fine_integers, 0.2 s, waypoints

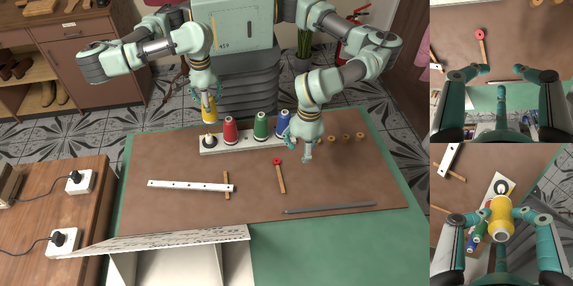R 340 -121 216, 0 0 -100, -100 1 0, 40, tips 0 -28 146, 24 13 146, -25 14 146. L 531 146 157, -1 0 -100, -43 90 1, 47, tips 0 32 147, 27 -16 146, -27 -16 146. Base. Camera 1073 -63 878, -64 -5 -76, 6 99 -12
34006,-12083,21621,22048,-22319,0,3991,0,-2808,14613,2351,1348,14609,-2491,1422,14623,53097,14598,15719,6886,-30544,-44,4721,0,3186,14663,2712,-1593,14638,-2741,-1556,14639,0,0,0

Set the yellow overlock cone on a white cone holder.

34019,-12109,21679,22038,-22244,74,2516,0,-1768,14239,956,547,14052,-1087,617,14040,59213,15021,13539,16083,-27001,-31,4755,0,3236,14662,2662,-1599,14566,-2790,-1573,14610,41,-25,2
